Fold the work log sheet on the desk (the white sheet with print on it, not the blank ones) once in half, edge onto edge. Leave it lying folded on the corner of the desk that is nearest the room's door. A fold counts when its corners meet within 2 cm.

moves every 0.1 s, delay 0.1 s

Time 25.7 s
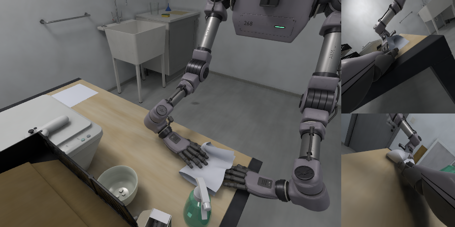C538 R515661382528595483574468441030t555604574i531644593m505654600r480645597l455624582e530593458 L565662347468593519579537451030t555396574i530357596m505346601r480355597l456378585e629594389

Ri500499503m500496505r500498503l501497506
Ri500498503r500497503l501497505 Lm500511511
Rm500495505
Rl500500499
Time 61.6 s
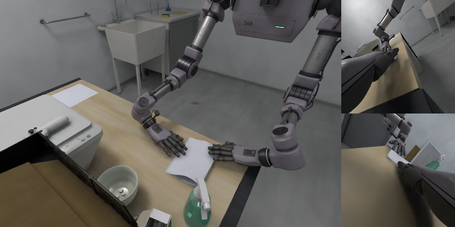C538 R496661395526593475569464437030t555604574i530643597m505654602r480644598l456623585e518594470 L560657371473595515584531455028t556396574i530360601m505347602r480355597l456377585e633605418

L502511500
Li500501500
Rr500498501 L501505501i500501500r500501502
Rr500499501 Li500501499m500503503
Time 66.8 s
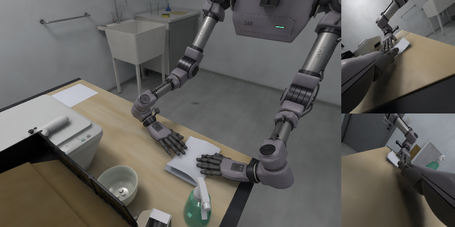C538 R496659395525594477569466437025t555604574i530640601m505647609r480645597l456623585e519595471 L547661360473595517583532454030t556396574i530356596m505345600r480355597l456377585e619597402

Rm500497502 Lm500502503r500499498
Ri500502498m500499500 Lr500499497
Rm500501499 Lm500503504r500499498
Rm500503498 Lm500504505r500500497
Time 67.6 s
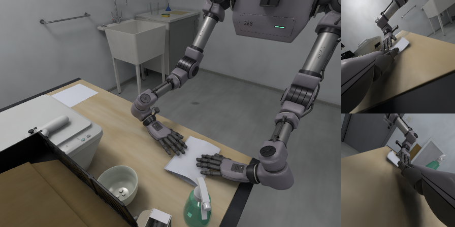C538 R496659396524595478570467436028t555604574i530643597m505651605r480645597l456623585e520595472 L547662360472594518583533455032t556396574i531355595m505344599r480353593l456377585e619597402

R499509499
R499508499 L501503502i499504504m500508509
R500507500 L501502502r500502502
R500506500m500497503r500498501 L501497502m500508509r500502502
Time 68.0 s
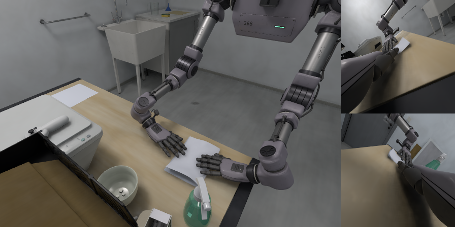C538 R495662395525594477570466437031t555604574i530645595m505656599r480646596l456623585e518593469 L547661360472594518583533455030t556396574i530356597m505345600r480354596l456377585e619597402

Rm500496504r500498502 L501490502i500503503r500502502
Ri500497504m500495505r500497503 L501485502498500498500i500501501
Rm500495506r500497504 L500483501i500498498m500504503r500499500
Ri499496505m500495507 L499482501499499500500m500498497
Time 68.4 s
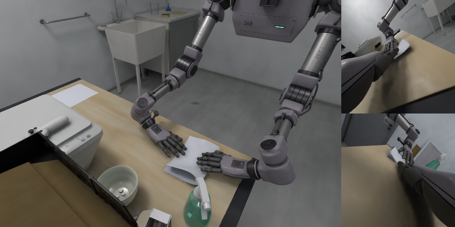C538 R495662395525594476570465437032t555604574i531645595m505656598r480646595l456623585e518593468 L547657361473595516584531455025t556396574i530359599m505352608r480356598l456377585e620598404

Rm500494507r500497504 L499481501m500495494
Rm500494507r500496504 L500486501499500500500m500494494r500500499
Ri499495505m500493507 Lr500499498
Rm500493507r500496504 Lr500499499
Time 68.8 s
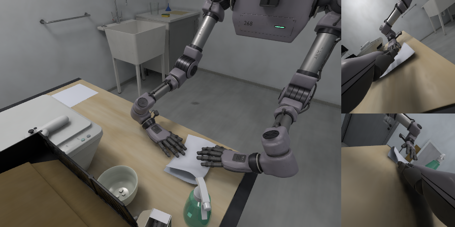C538 R495662395526594476570465437031t555604574i530644596m505655600r480645596l456623585e517593469 L547650361473595515584531455029t556396574i530357597m505348603r480355598l456377585e621599407

Rm500493508 Lr500500501
Ri499496505 L500500500
Ri499496505m500493508 Lr500501500
Rr500497504 Lr500499499
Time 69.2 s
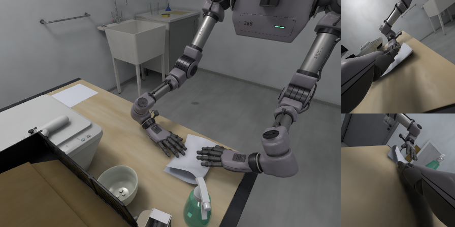C538 R495662394526594476570465437030t555604574i530644596m505655600r480645597l456623585e518593469 L547650361473595515584531455029t556396574i530357597m505347602r480355598l456377585e620599407

Ri499495505 Lr500500499
Rm500492508
Ri499495505m500492509 Lr500501501
hold
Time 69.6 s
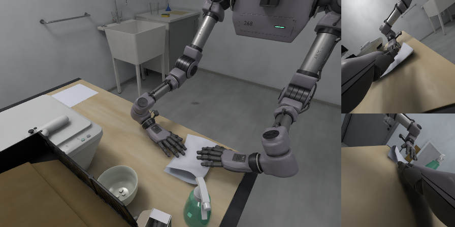C538 R495662394526593475569464438030t555604574i530643597m505654601r480645598l456623585e517593469 L547650361473595515584531455029t556396574i530357597m505347602r480355597l456377585e620599407

L500500501500498500500
Ri499496505 L501501504500492500500
Rm500492509 L503501509501485500500
Rm500491509 L504502512501482500500
L503503512501482500500
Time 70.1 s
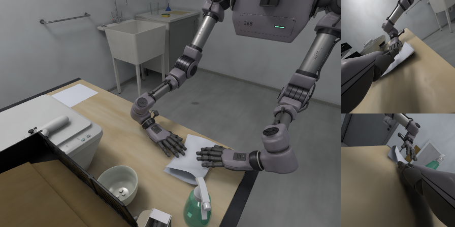C538 R495661394526593475570464438030t555604574i530643597m505654601r480644598l456623585e517593469 L547650362472595512588531464029t556396574i530357597m505347602r480355597l456377585e623602412

L501504511501483500500
L500506510501484500500
L499512510500486500500
Rr500498502 L499517509500488500500
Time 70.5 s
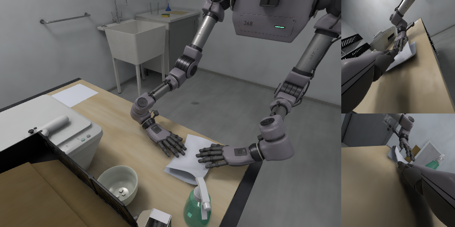C538 R495661394526593475569464438030t555604574i530643597m505654602r480644598l456623585e517593468 L548652366470595507594531488029t556396574i530357597m505347602r480355597l456377585e626604426

L500519508500491500500
L500518505500494500500
R500504502m500491509 L500515503500496500500
R499501502 L500513502
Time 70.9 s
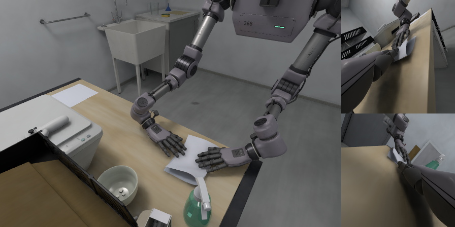C538 R495661394526593475569464438030t555604574i530643597m505654602r480644598l456623585e517593468 L547659369469595503595531501029t556396574i530357597m505347602r480355597l456377585e626605433

R498492503
R497483504r500499501 Lr500502502
R497480504i500501499r500501499 L501504500500501498500m500504504
R499483503i500503496m500503497r500502498 L502504498500502498500m500504505r500503504
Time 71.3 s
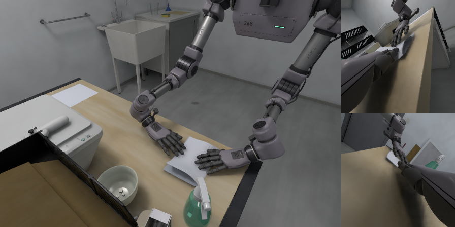C538 R495658395525594477569466436024t555604574i530639601m505646609r480642600l456623585e518594471 L547661369467594502594533503031t556396574i530355595m505344599r480353595l456377585e627605433

R501490500m500507493 L503504495500505497500i500502503r500503504
R503495498i500502497m500507493 L504504491500507497500m500505506r500504504
R507496496500499500500m500505495 L505504487501510497500t499500500i500503504m500506507r501505505
R509497495 L506504484501512497500
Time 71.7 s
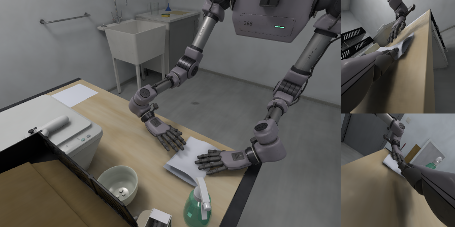C538 R495653395524595478570468436028t555604574i530642597m505651604r480644598l456623585e519595473 L547662368467594503594533497032t556396574i531355595m505344599r480353595l456377585e627605429

R512498494500499500500m500501499 L507504480500515497500i500503503m500507508
R514498492500499500500 L507504478500517497500r501505505
R516498491500498500500 L507505475501518496500i500504503m500507508r501505506
R517499491 L506505474501519496500i499504504m500507508
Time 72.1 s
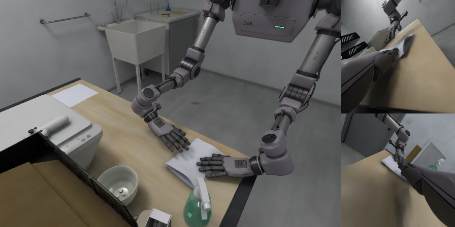C538 R499652393524595478571468437029t555604574i530643597m505653602r480644598l456623585e523596472 L549661360468594509591534477031t555396574i530356596m505345600r480355596l456377585e627603413

R517500491 L505505475500519496500m500508509
R516500492500499499500 L504504477500517496500
R511500495 L504504485500511496500m500509510r501506507
R504500498500499500500 Li499504505m500509510
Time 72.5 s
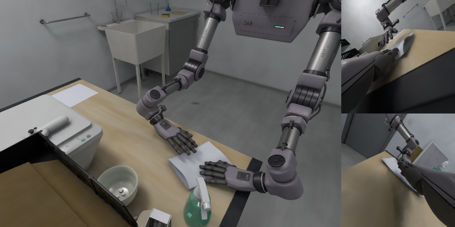C538 R506651389525595479572467438029t555604574i530643597m505653602r480644598l456623585e527597470 L549661351471594518582534454030t555396574i530356596m505345600r480354596l456377585e618592392

Lm500509510
hold
Lm500509509
hold
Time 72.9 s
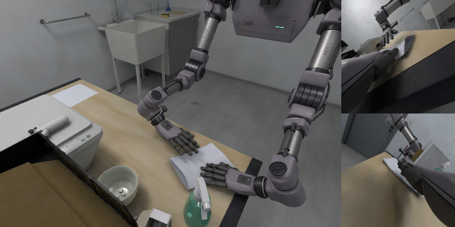C538 R507651389525595479572468439029t555604574i530643597m505653602r480644598l456623585e528597469 L550661349472594519580534451029t555396574i530357598m505346601r480355598l456377585e617589388

Lm500510509
Li500502503
hold
Li500502502
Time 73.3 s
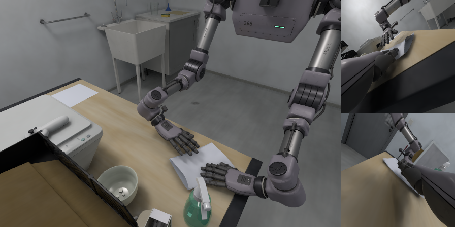C538 R507651389525595479572468439029t555604574i530643597m505653602r480644598l456623585e528597469 L550661349472594519580534451029t555396574i530357598m505347601r480355598l456377585e616589388

Lm500509510
hold
hold
Li500502501
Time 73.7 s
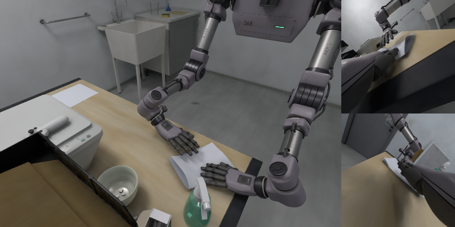C538 R507651389525595479572467439029t555604574i530643597m505653602r480644598l456623585e528597469 L550661349472594519580534451029t555396574i530357598m505346602r480355598l456377585e617589388

hold
Lm500510510
Li500501501r501505505
Li500501502
R500504498500499500500 Lr501505504
R499511493500497500500 Li500500501
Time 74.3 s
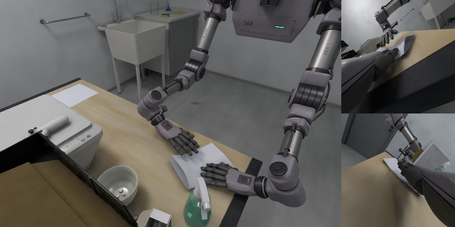C538 R507651389525595479572468439029t555604574i530643597m505653602r480644598l456623585e528597469 L550661349472594519580534451029t555396574i530358597m505346602r480356598l456377585e617589388

R498516490500495500500
R498517492500496500500
R499518495500497500500 Lr501504505
R501518499
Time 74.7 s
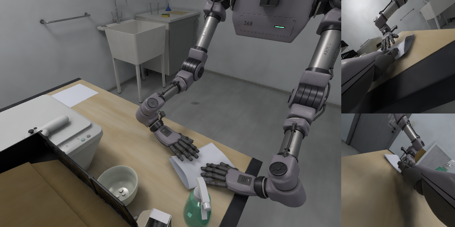C538 R506657385526594480575467443029t555604574i530643597m505653602r480644598l456623585e524593461 L550661349472594519580534451029t555396574i530357598m505346601r480356597l456377585e617589388

R502515500 L503502501m500511510
R502509501 L504494501r501504505
R502507502r500499501 L505485499498500497500i500500499
R502505501i500498503m500497504 L509478497i500499499m500507507r500499499
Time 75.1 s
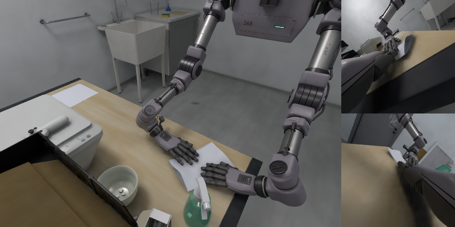C538 R506662384527594479576466445031t555604574i530644595m505656599r480646596l455623584e522589457 L550660349472594519581533451027t555396574i530358598m505350605r480359601l456377585e617590389

Rm500496505r500497503 L514472495r500496496
Ri500497504m500495505l500500499 L523469493499500500500m500495496
R502504502502501502500i500497504m500495506r500497504l500500499 L525472491500498500500m500491492
R502504502503502502500i500497504m500494506r500497504l500500498 L516482492502495498500m500491491r500499499
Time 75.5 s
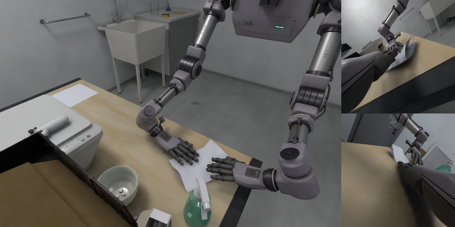C538 R506662384528594479576465445031t555604574i531645595m505656599r480646596l456623585e521589457 L555649347473595517581531451025t555396574i530357597m505356611r480356599l456377585e624595393

R503504501503503502500i499496505r500497504l500501498 L503491492505491497500
R504504500502505502500m500493507r500496504l500501498 L497494491507487496500
R507505499502508502500 L498493489508485495500
R509505499503511502500m500494507r500496504 L498492489509484496500
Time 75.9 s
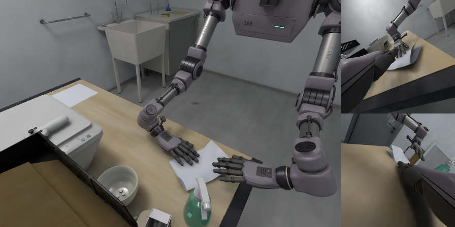C538 R507662384527594478573465442031t555604574i530644596m505655600r480646597l456621587e523591459 L558643343475595519588531463029t555396574i530357597m505347602r480355598l456377585e629595392

R511505498503513502500i499496505m500494507l500502498 L498491488509484497500
R513505497503514502500m500494508 L498490488509484497500
R515506496503516502500m500493508 L497490488510485497500
R517506495503518502500m500493508l500502498 L497490488510485498500
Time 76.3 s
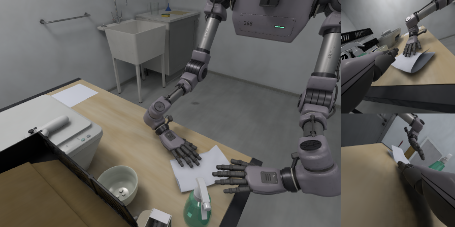C538 R510662383524593473563465431030t555604574i530644596m505654600r480645597l456622586e531598466 L557640339475593526595529488029t555396574i530357597m505347602r480355598l456377585e630595391

R519506493503519502500i499496504l500501498 L497490488510484499500
R520506492504520502500 L498489488510484499500
R518505493504517501500m500492508r500497504 L497489487510485499500
Ri499496504l500501499 L497488487510485500500
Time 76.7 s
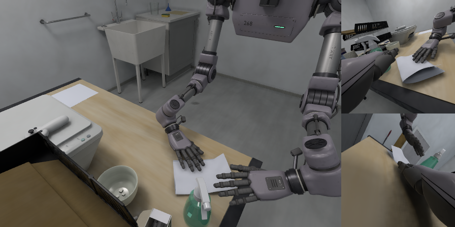C538 R517662379516593468543464417030t555604574i530643597m505654601r480645597l456622586e545603473 L556635334470589534595526514029t555396574i530357597m505347602r480355598l456377585e631595390

R504506500504503502500m500492508 L496487487510485500500
L496487488511485501500
R501506502l500502498 L496487487511485502500
L498487487511485502500
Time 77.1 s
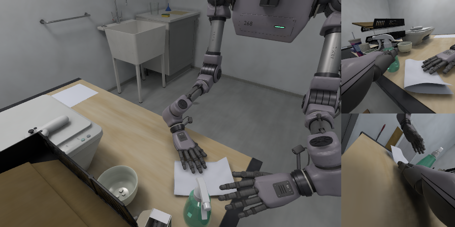C538 R519661378513593466537464414029t555604574i530643597m505654601r480644598l456622585e550603474 L554630329462584540590522538029t555396574i530357597m505347602r480355598l456377585e632594389

Rr500497502 L498486487511485502500
L498486487511486503500
Rr500498502 L498486487511486503500
Rm500493508 L498485486511486504500
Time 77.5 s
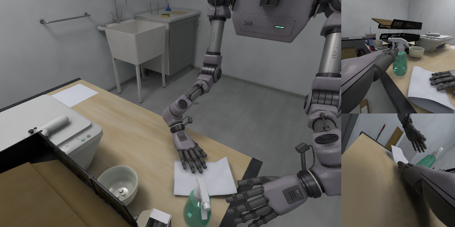C538 R519661378513593466537464414029t555604574i530643597m505653602r480644598l456623585e550603473 L552624323451575543579517559029t555396574i530357597m505347602r480355598l456377585e633594388

Ri500498503 L498484486511487504500
L498484486512487505500
Rm500492509r500498502 L499483486512486505500
L500484486512487506500
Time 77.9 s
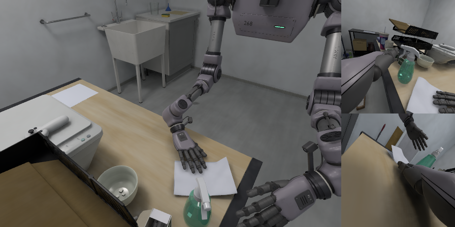C538 R519661378513593466537464414030t555604574i530643597m505654601r480644598l456623585e550603474 L551616317438564544564510576029t555396574i530357597m505347602r480355598l456377585e634593386

L500485487511488506500
Rm500491509 L500487489509490505500
L500490492506493504500
Ri499497503r500499502 L500496496503497502500
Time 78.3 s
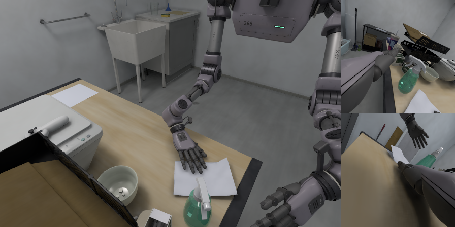C538 R519661378513593466537464414030t555604574i530643597m505654602r480644598l456623585e550603473 L550609312426552542550502587029t555396574i530357597m505347602r480355598l456377585e635593386

Rm500491509
Rr500499501
hold
L501500501
